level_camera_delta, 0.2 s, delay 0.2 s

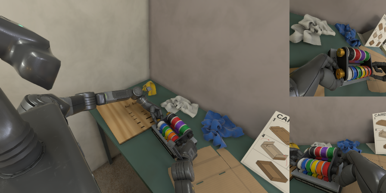R 163 663 468, -23 69 69, 86 -19 48, 15, tips 14 25 124, 16 66 125, 7 44 68, -10 40 60, -21 39 54. L 67 667 639, 23 45 -86, -79 -43 -44, 15, tips 15 -24 124, 15 -66 125, 7 -43 69, -10 -41 61, -21 -40 55. Base. Camera 741, -2 60 80, 100 3 0

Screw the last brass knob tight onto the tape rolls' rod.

R503503502455499577485t502518496i502485495m500500497r500501497l500501498 L498499499543500423485t501484496i502516495m500500495r500499496l500499497 B500500500
